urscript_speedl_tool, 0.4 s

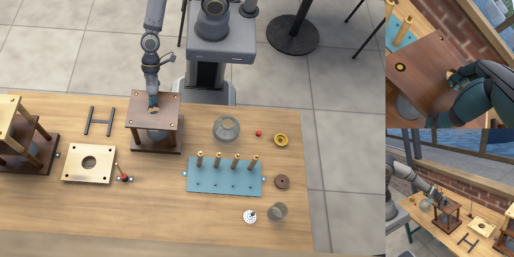R -113 990 616, 2 100 -1, -7 -1 -100, 52, tips 13 2 105, 18 66 105, 3 66 106. Base. Camera 1206, 2 90 45, 100 -3 0

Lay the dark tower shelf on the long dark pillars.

speedl(in_tool([-0.001, 0.001, 0.025, 0.00, 0.00, 0.00]), a=5)
rq_move(137)
set_thumb([0.000, 0.000, 0.000])
set_index([0.000, 0.000, 0.000])
set_middle([0.000, 0.000, 0.000])
set_base([0.000, 0.000, 0.000])
